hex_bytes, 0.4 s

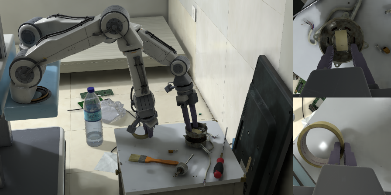R -9 955 1622, 6 85 53, 69 34 -63, 7. L 156 927 1623, 19 97 -15, -60 0 -80, 33. Camera 996, -1 44 90, 100 2 0

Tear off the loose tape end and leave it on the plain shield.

800800800800800800EB683380173780080080086F
